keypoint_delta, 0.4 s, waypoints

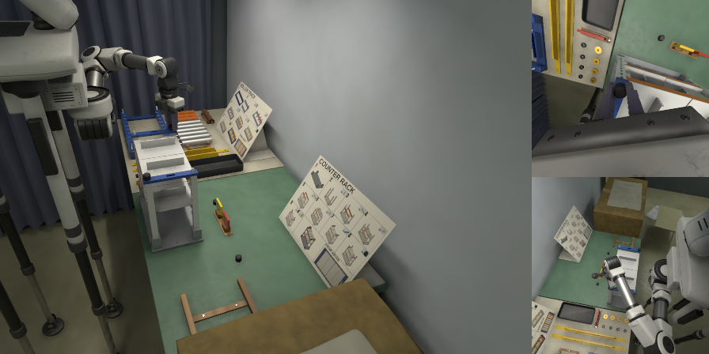R -323 602 1246, 0 100 0, 81 0 -59, 21. Base. Camera 908, 3 55 84, 100 -6 0

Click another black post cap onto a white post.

R500500500490500507509500492 B500500500
